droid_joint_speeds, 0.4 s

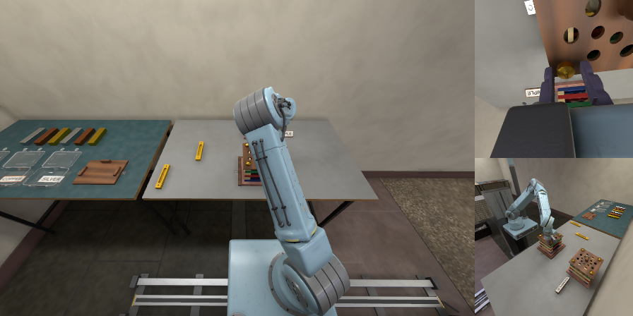R joints -30 47 -51 94 23 70 124, 603 -7 161, -1 1 -100, -6 100 1, 37. Torso joints 508. Base. Camera 18 184 713, 66 0 -75, 0 -100 0

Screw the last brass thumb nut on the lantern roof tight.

[0.34, -0.16, 0.63, -0.13, -0.46, -0.19, -1.65, 0.49, 0.000, 0.000, 0.000, 0.000]
